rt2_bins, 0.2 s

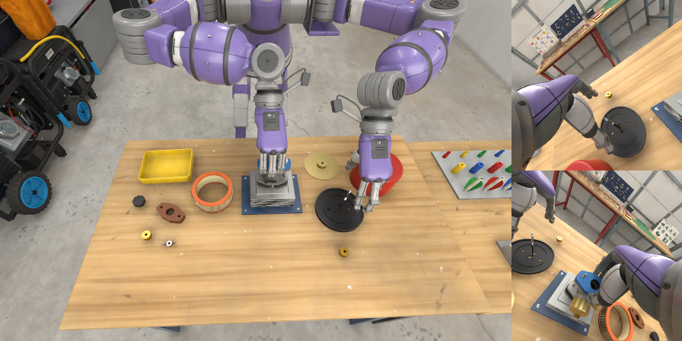R 571 3 156, 0 0 -100, 100 1 0, 38, tips 15 20 124, 21 73 125, 4 73 125, -13 68 121. L 632 194 133, 0 0 -100, -100 0 0, 96, tips 15 12 123, 24 -101 126, 6 -106 125, -10 -40 66. Base. Camera 939 -57 631, -59 2 -81, 3 100 1

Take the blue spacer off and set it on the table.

0 128 128 141 128 128 128 192 128 128 128 128 128 128 128 128 128 128 128 128 125 119 131 128 128 110 16 128 121 130 128 131 129 128 130 129 128 128 128 128 128 128
